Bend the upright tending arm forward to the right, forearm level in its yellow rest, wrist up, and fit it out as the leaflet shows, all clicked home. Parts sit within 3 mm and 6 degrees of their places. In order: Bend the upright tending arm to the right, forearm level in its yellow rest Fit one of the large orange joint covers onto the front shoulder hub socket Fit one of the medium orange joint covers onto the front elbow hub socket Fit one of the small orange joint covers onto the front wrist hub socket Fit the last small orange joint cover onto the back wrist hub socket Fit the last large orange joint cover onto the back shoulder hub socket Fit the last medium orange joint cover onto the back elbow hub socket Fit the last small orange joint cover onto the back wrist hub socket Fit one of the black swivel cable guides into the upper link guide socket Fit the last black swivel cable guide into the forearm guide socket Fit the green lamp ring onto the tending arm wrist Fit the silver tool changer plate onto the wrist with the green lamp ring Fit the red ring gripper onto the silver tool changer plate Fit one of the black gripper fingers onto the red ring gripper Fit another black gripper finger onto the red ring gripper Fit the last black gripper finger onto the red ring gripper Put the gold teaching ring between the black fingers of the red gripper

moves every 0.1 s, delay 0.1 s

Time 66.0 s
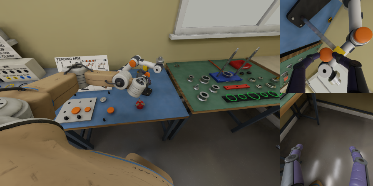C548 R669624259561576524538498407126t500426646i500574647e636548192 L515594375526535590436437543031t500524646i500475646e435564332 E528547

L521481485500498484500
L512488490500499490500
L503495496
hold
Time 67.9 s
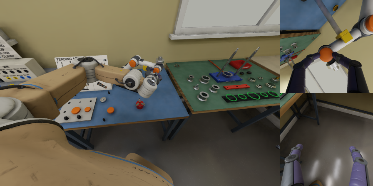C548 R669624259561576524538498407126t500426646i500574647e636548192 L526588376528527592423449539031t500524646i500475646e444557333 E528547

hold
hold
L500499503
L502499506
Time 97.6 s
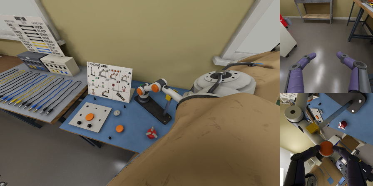C548 R573601333412540474548571448032t500476645i500524646e612528310 L340639236414552500501502600056t500536646i500464646e387568190 E451547

R498499496500501500500
R499498496
hold
hold
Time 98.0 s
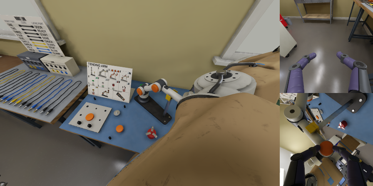C548 R572601332412540474547571448032t500476645i500524646e613528308 L340639236414552500501502600056t500536646i500464646e387568190 E451547

hold
Rt500512496i500482494
Rt500499500i500499500
Rt500498500i500502500
Rt500496500i500504500
Rt500490500i500511500
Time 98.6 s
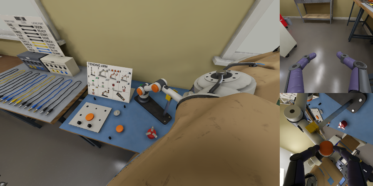C548 R572601332412540474547571448038t500473646i500527647e612528308 L340639236414552500501502600056t500536646i500464646e387568190 E451547

Rt500479500i500521499
Rt500484500i500517500
Rt500490500i500511500
Ri500503500
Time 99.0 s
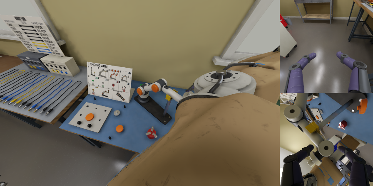C548 R572601332412540474547571448073t500455646i500545647e612528308 L340639236414552500501502600056t500536646i500464646e387568190 E451547

hold
hold
hold
R502498500
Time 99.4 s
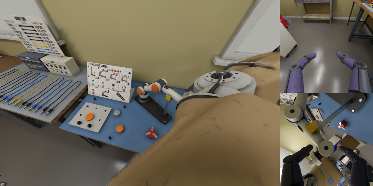C548 R572601332412540474547571448074t500454646i500545647e612528308 L340639236414552500501502600056t500536646i500464646e387568190 E451547

R506497503
R508497504
R509497504e496502512
R510496505501500501500
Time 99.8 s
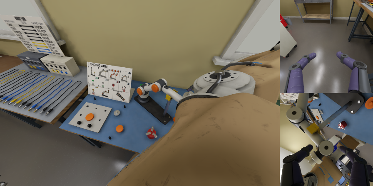C548 R575600334412540474547571448074t500454646i500545647e611528312 L340639236414552500501502600056t500536646i500464646e387568190 E451547

R509494507500499502500
R507490509499498504500
R503486512499498507500
R497481515500497510500e493504512
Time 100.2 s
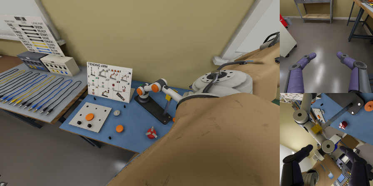C548 R578597339410535472544573448074t500454646i500545647e607528319 L340639236414552500501502600056t500536646i500464646e387568190 E451547

R490475518501497512500e497505507
R481470518503497513500
R471469518505499511500
R461469516508500508500
